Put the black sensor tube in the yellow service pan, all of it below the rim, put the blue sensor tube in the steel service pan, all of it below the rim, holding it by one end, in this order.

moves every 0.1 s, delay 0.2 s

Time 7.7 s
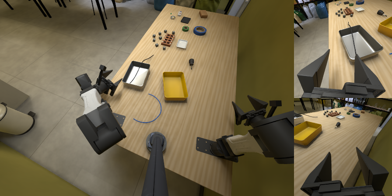C560 R614627319483539591592472529075 L452631367548540578574529440075

hold
L499494504501502506500
L496483510502505515497
L495475516502509525500
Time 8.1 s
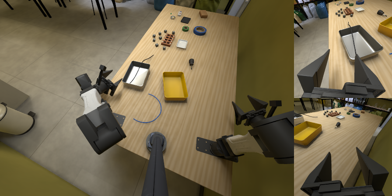C560 R614627319483539591592472529075 L452631367548540578574529440075

L495474518502512533500
L498482515500515537500
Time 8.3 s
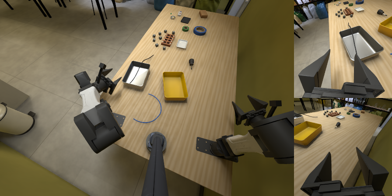C560 R614627319483539591592472529075 L452627369548541578571534439072

L500492510498516539497
L503502505496519539500
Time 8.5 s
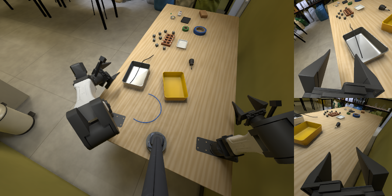C560 R614627319483539591592472529075 L451621373546545577561547436072

L506510501495521538500
L507516497494523537500
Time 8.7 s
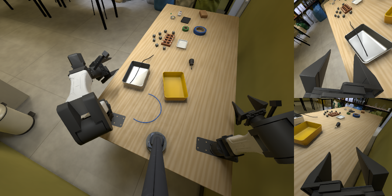C560 R614627319483539591592472529075 L451618375543551574547557433069

L508518494495525536497
L507518492497526536500
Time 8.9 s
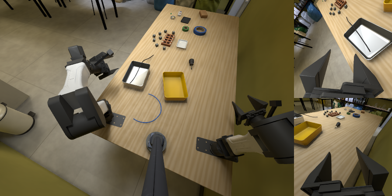C560 R614627319483539591592472529075 L453617377541559570530564429069

L507518490499528535500
L507518489500530534500
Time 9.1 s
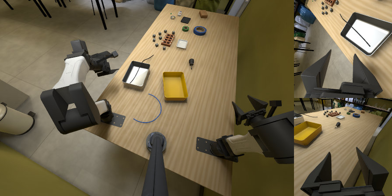C560 R614627319483539591592472529075 L455618377539566565511566426066

L507517489502531533496
L507516489504532532500
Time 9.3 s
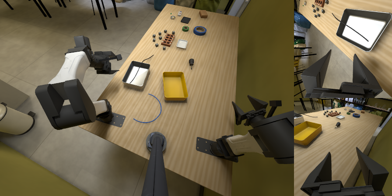C560 R614627319483539591592472529075 L457620377537571560491567426066

L507514490505533531500
L507512492507533530500
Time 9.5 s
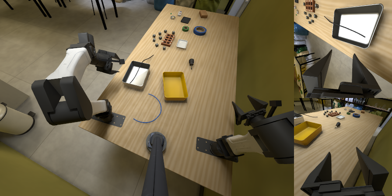C560 R614627319483539591592472529075 L459621376535575557471566431062

L506510494508533529496
L506509495510534528500
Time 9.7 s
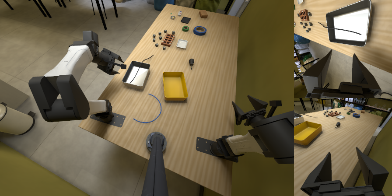C560 R614627319483539591592472529075 L461623375533577554453563439062

L506507497512534527497
L506506499513535526500
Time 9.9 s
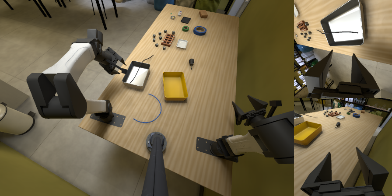C560 R614627319483539591592472529075 L463624374532579552437559450058

L507504501515535526497
L509503504516535525500
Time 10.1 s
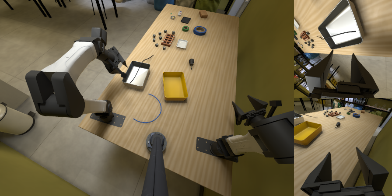C560 R614627319483539591592472529075 L465625373532580551424553464055

L511501507517535524496
L513501510517534524500
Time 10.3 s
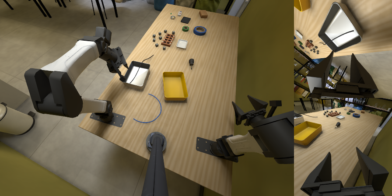C560 R614627319483539591592472529075 L467625373532581550413546480052

L514502512518534524495
L516509515516533524500
